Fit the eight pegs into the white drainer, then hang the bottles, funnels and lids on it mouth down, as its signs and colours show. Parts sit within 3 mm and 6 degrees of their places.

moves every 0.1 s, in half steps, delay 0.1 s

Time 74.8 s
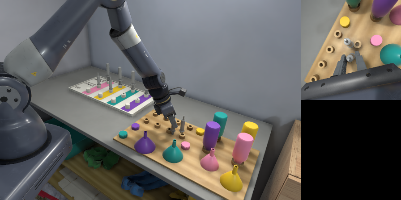C528 R531627431542591507516500401021e471501404

hold
hold
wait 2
R498482500
R497466503
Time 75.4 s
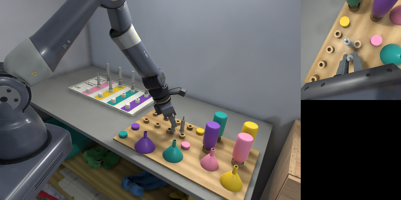C528 R531627431542591507516500401015e471501404

R486460515500496500500
R472464535502492500500
R455476558500486500500
R438486579500480500500
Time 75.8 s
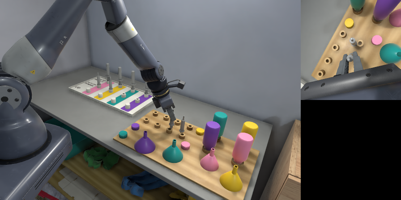C528 R528620435542591508518501402015e466496403

R432490586500478500500
R432492588500478500500
R432494590500478500500
R432494588502478500500
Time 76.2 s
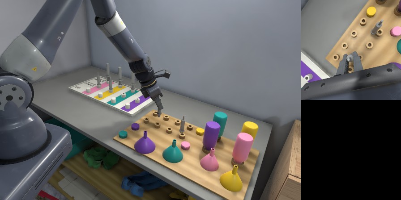C528 R515617453540591514533500406015e457495411

R432494588502478500500
R432494586500478500500
R432492588500478502500
R432492586500478502500
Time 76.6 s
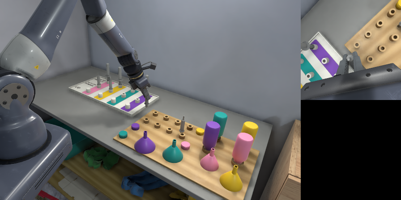C528 R498616475537591521550500414015e447496421

R432492586502478500500
R433494584502478500500
R432492586500478500500
R435494584500480500500
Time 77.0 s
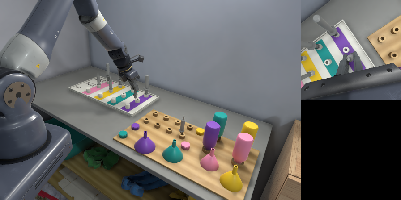C528 R485615492533591527563500422015e441498426

R436498580500480500500
R444502570502482500500
R461512549502488500500
R480522526502494500500
